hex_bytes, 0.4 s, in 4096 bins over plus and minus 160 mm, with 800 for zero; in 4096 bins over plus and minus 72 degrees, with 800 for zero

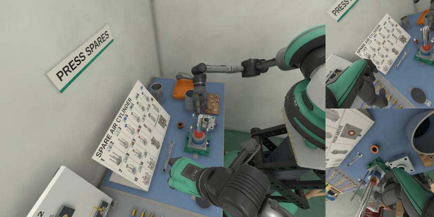R 112 576 477, -5 4 -100, 1 100 4, 7, tips 15 31 125, 15 63 126, 7 43 74, -9 40 66, -21 39 59. L 25 464 141, -1 100 0, 77 1 -64, 32, tips 16 -15 108, 16 -79 108, 6 -43 74, -10 -40 66, -21 -39 59. Base. Camera 729, -7 74 67, 100 10 0

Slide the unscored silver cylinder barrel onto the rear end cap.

7FB6DD7D1800800800EE3800800800800800800800800800800800800800800800800800800800800800ABB800800800800800800800800800800800800800800800800800800
